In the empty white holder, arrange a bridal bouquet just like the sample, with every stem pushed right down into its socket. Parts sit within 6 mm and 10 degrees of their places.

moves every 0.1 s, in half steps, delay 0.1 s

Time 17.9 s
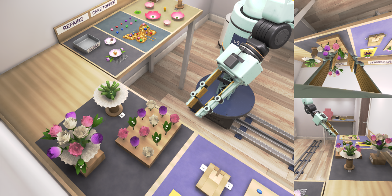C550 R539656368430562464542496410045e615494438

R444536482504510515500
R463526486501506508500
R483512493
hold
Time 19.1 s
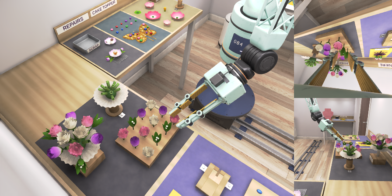C550 R525666363424558470538501407045e607507428

R460528484
R468524487499500502471
R483514490
R489510495
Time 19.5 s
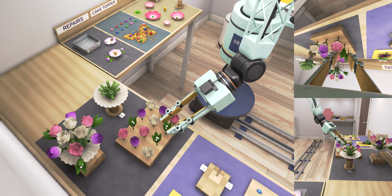C550 R518671360424557470537501407044e602513425

R496502499498498499500
hold
R500500500
hold
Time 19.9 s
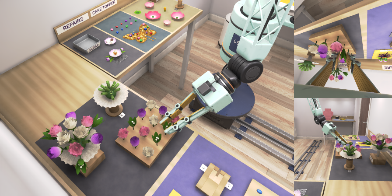C550 R518671360424557469538500408025e601513426

hold
hold
hold
hold
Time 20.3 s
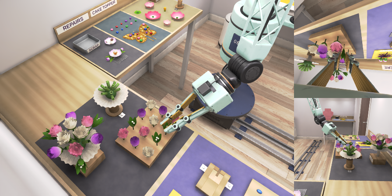C550 R518672360424557469538500408019e601513426

R500492500
R500478500
R500452500
R498430503498502499500
R482412512493504495500
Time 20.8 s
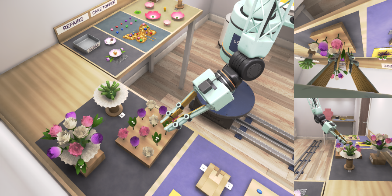C550 R518665360424557468538500408019e603507430

R462406522490504490500
R442410533485504480500
R432420537483504473500
R423432539482504467500
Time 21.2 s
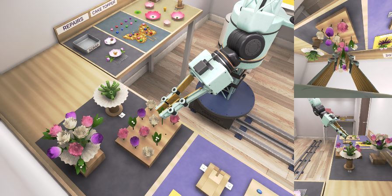C550 R509647365428561466534489407019e600492448

R419440538483502466500
R414446542482502463500
R408450543482500463500
R401460545482500463500
